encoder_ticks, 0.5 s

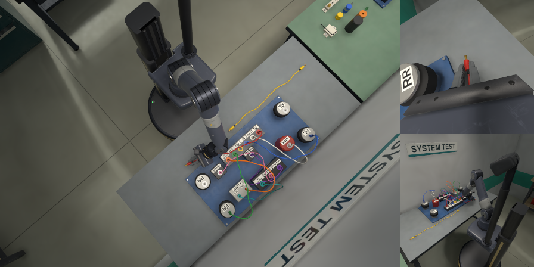R joints 15 44 100 -62 57 -43, 411 -262 45, -18 -72 -67, -96 26 -2, 12. Torso joints 500. Base. Camera 466 -250 1370, -10 10 -99, 68 73 0
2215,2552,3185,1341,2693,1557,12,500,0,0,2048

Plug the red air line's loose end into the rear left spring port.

2104,2385,3208,1727,2782,1513,0,500,0,0,2048
